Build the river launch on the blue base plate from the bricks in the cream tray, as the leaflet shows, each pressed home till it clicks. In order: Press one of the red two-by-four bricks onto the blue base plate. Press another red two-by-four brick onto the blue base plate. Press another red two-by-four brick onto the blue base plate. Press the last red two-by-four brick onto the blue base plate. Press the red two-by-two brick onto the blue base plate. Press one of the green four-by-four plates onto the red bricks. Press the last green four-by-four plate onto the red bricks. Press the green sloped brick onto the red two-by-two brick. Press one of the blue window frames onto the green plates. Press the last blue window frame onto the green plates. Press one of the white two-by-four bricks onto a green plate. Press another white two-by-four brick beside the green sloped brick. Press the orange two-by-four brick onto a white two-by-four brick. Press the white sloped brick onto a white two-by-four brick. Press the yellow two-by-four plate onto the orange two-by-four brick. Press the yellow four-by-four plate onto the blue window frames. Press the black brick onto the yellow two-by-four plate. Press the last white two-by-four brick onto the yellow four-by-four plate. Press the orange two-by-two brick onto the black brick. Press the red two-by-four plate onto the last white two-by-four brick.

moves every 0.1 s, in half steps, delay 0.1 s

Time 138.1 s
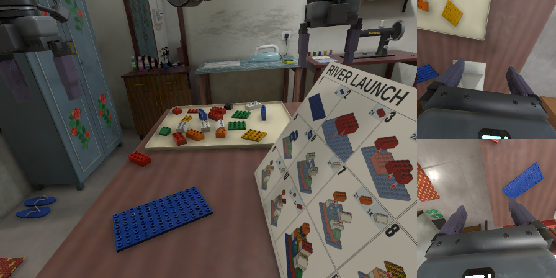C526 R422521355500600500600500490094e369469428 L567524396500600500600500490094e485472434

hold
B502498504
B506493516
B512486531
B517479545
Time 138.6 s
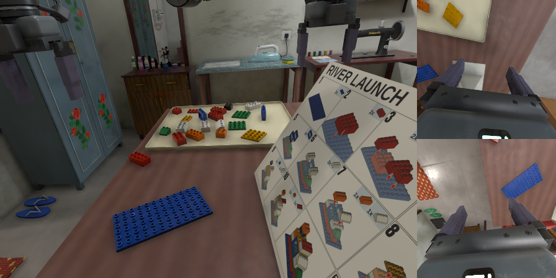C526 R424521354500600500600500493094e368469426 L567524399500600500600500493094e484472434

B522474557
B526470565
B527468569
B527469569
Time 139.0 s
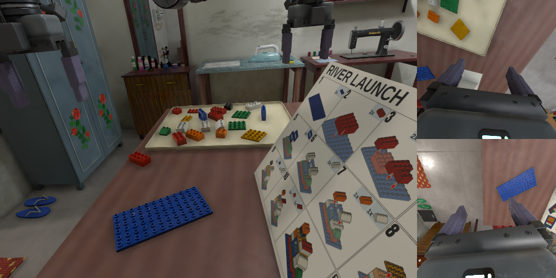C526 R429521348500600500599500511094e362469410 L561524418500600500599500511094e474472437

B526471566
B524473560
B519477550
B514483537
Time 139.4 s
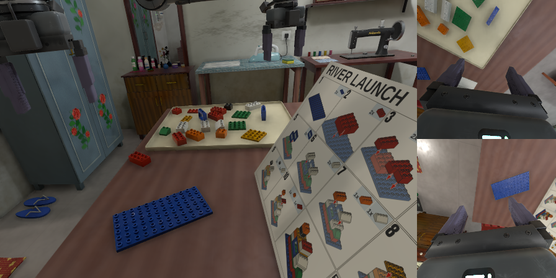C526 R435521342500600500595500530094e358469390 L551525437500600500595500530094e462472439

B508491522
hold
hold
hold
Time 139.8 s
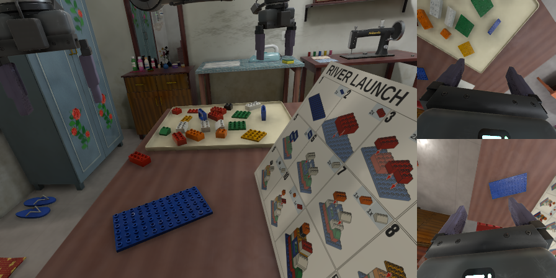C526 R438521341500600500593500536094e357469382 L548524442500600500593500536094e458472439

hold
hold
hold
R500502500 L500502500
R500514500e500514500 L500514500e500514500
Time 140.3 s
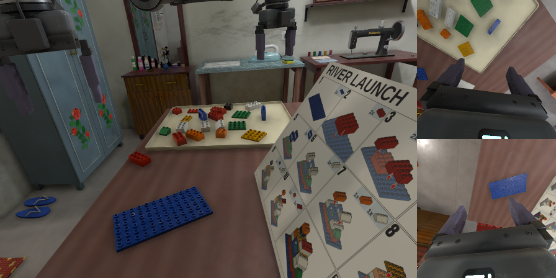C526 R438521341500600500593500536094e357469382 L549525442500600500593500536094e458472439

R500530500e500530500 L500530500e500530500
R500542500e500540500 L498542500e500540500
R500544500e500542500 L500544500e500542500
R500540500e500542500 L500542500e500542500
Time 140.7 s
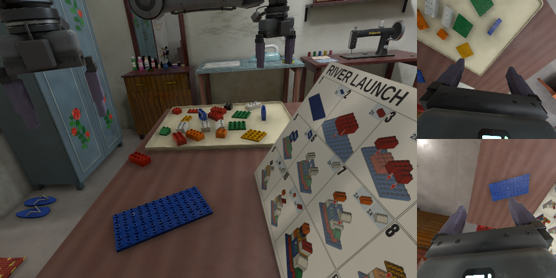C526 R438529341500600500593500536094e357474382 L548532442500600500593500536094e458478439

R500530500e500536502 L500530500e500536500
Re500520500 Le500520500
hold
hold
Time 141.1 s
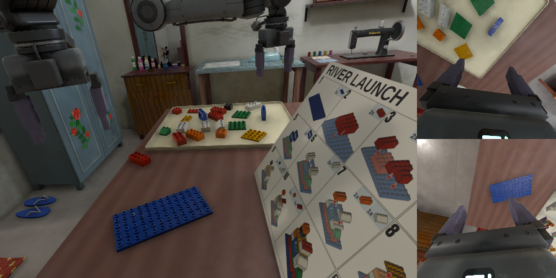C526 R438534341500600500593500536094e357482382 L548537442500600500593500536094e458485439

hold
hold
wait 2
Le499500490
hold
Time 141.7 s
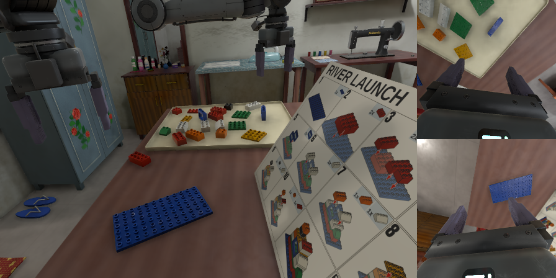C526 R438534341500600500593500536094e357481382 L549537442500600500593500536094e458485439

Le504498486
hold
Le510498485
hold
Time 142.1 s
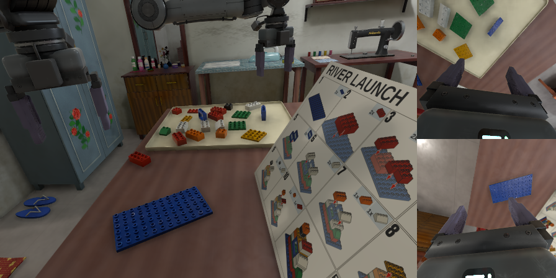C526 R438534341500600500593500536094e357481382 L549537442500600500593500536094e458485437

Le516498488
Le520498486
Le520498488
Le521496491
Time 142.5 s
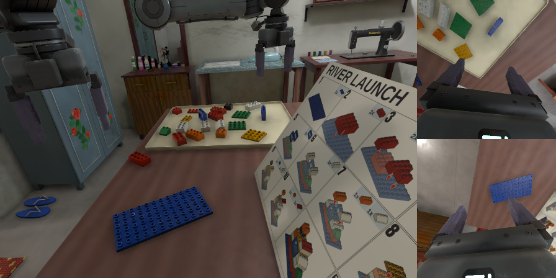C526 R438534341500600500593500536094e357481382 L549537442500600500593500536094e462484433

Le523494491
Le526494489
Le528494489
R498500500 L498502500500500500460e523494491
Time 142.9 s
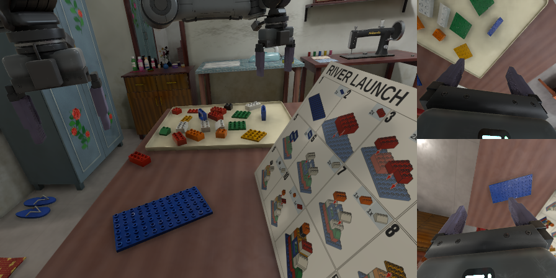C526 R438534341500600500593500536094e357481382 L548537442500600500593500536094e466483432

R490500501 L490504499500500500460e503500492
R475500503 L476510495500500500460e480506495
R453502504 L455520490e456510498
R437502504 L437528488500498500460
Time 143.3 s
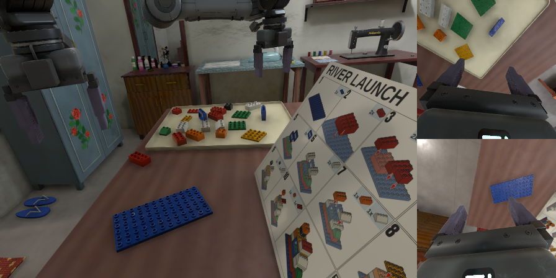C526 R435534341500600500593500536094e355482383 L546538441501600500593500536091e467483430

R420500508 L417536483500498502461
R412500509 L408538480
R408502508 L404540480500498500500
R410502509 L406540480
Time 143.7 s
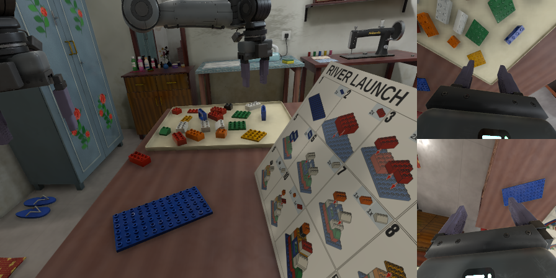C526 R419534343500600500593500536094e342485391 L529545438500600500593500537054e450485432

R410500509 L406540482500498500500
R412500507 L408540480
R410500507e454492557 L406542480498498500500e439464627
R412500507 L404542480
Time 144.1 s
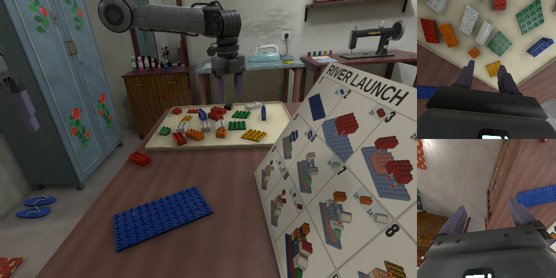C526 R399534345500600500593500536094e329485401 L508554434500600501592500538046e430482451

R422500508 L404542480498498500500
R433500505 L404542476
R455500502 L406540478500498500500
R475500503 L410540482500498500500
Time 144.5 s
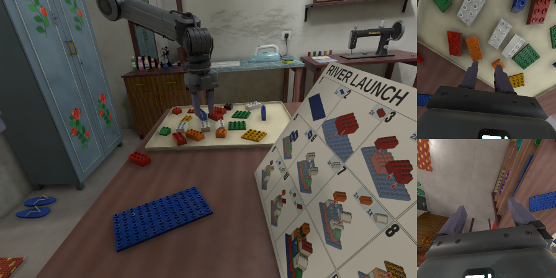C526 R381534346500600500593500536094e322482414 L487563429500600500592500540038e422472475

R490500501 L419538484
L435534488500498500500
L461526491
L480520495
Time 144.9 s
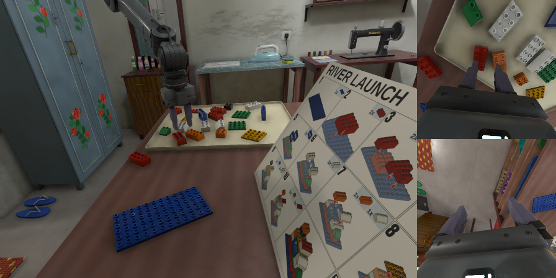C526 R378534347500600500593500536094e320482416 L469571425500600501591500541038e423467485

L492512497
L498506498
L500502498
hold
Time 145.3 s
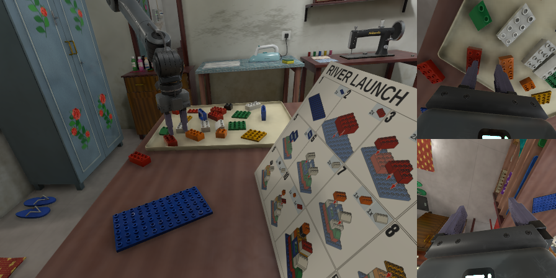C526 R378534347500600500593500536094e320482416 L467574425500600501591500541038e424467485

hold
L496492499498500500505
L490486497
L475490493
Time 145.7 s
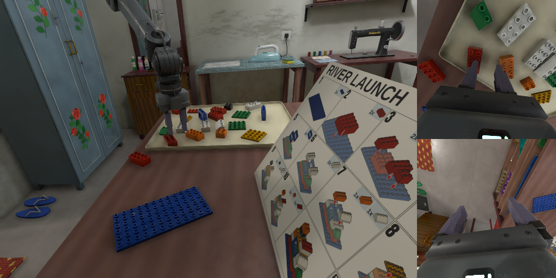C526 R378534347500600500593500536094e320482416 L466573424500600500591500541038e424467485

L463498489500502500500
L469504490
L483508494
R500500500 L494508497
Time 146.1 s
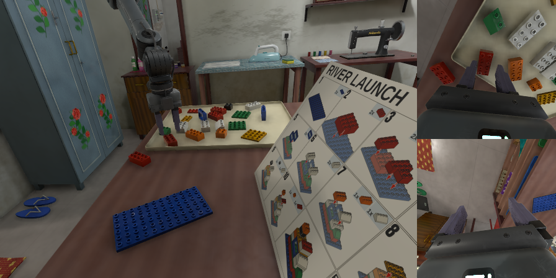C526 R378534347500600500593500536094e320482416 L460573423500600500591500541043e424465487

L498506500
hold
hold
hold
L502510496
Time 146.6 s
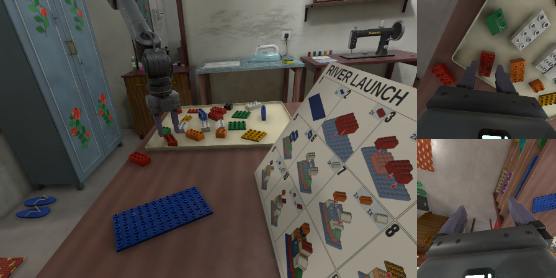C526 R378534347500600500593500536094e320482416 L459574422500600500591500541043e424465487

L503520492
L503522492
L500522498
L500516500
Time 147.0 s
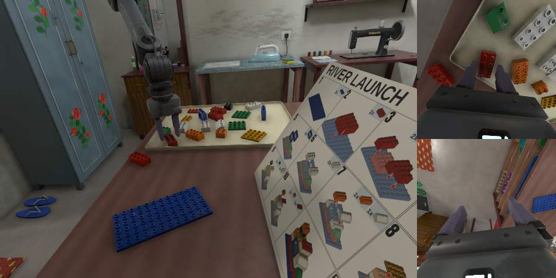C526 R378534347500600500593500536094e320482416 L460578421500600500591500541043e425467485

L500508502
hold
L500502500
L500500500500498500476
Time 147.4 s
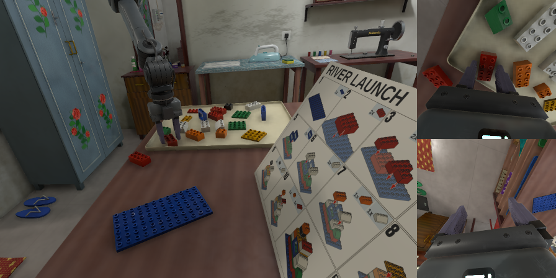C526 R378534347500600500593500536094e320482416 L460580421500600500591500541043e426468484

hold
L498500500
hold
L500500500
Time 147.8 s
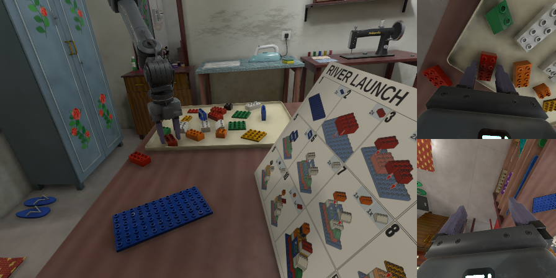C526 R378534347500600500593500536094e320482416 L460580421500600500591500541043e426468484

hold
hold
hold
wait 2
L500490500
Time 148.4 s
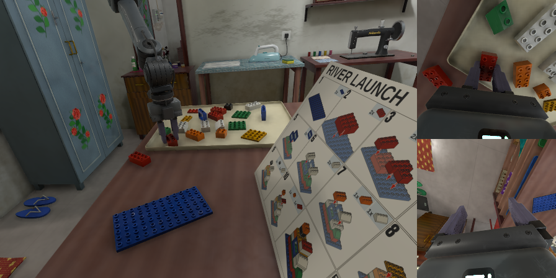C526 R378534347500600500593500536094e320482416 L460580421500600500591500541030e426468484

L500476498500502500500
L499462492500506500500
L501452480500512500500
L503458464500520500500
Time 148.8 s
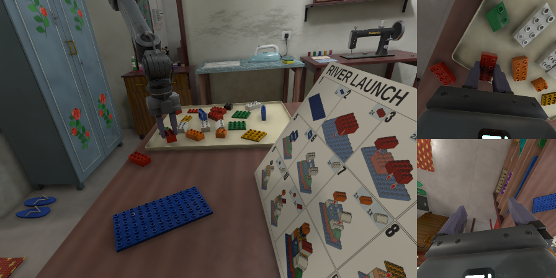C526 R378534347500600500593500536094e320482416 L460574420500600500592500538030e425467486

L502470450502528502500
L502480440500532502500
L502490436500536500500
L502498438500536500500
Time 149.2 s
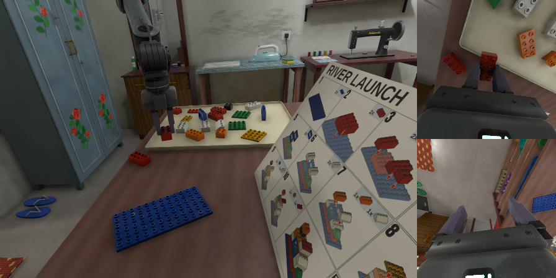C526 R378534347500600500593500536094e320482416 L460567409500600500598500517030e432469485

L504500438500536500500
L502502436500536500500
L502504436500536500500
L502504436500536500500
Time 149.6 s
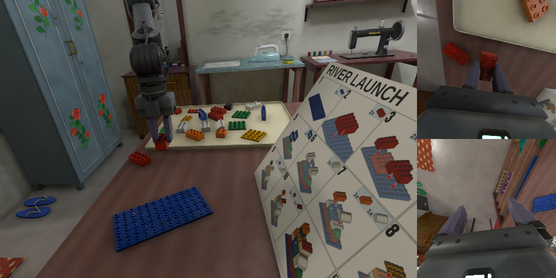C526 R378534347500600500593500536094e320482416 L460568393500600500599500486030e444477474

L502504436500536500500
L502504436500536502500
L502506436500536502500
L500506436500536500500
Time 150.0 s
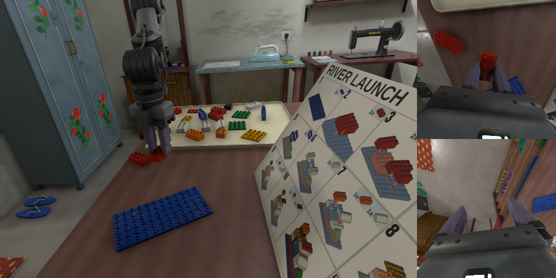C526 R378534347500600500593500536094e320482416 L461569380500600500593500462030e449481465

L502504438500536500500
L504504438500536500500
L502504436500536500500
L502504436500536500500
